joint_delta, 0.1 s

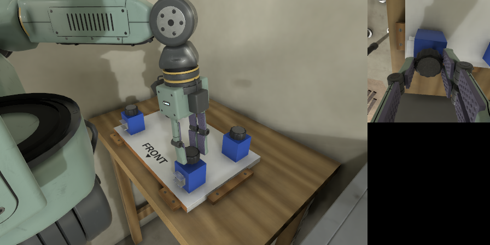R joints -86 109 66 140 55 84 -143, 494 10 115, -1 -13 -99, 99 -10 0, 38. Torso joints 593. Base. Camera 214 -207 410, 65 54 -54, 63 -78 -2

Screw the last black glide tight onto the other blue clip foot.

R499499503502503499502490 B500500500
